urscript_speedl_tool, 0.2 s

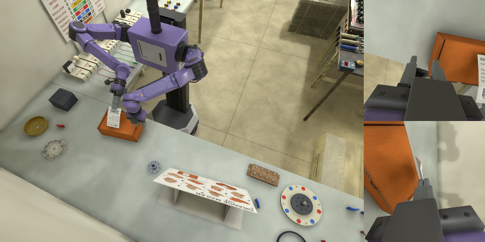R -407 926 668, -21 50 -84, -13 -87 -48, 0. L -257 954 568, 0 100 0, -97 0 25, 33. Base. Camera 1105, -3 85 52, 100 3 0

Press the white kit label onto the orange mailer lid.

speedl(in_tool([0.000, 0.000, 0.000, 0.00, 0.00, 0.00]), a=5) # right
rq_move(255) # right
speedl(in_tool([0.000, 0.000, 0.000, 0.00, 0.00, 0.00]), a=5) # left
rq_move(165) # left
set_base([0.000, 0.000, 0.00])
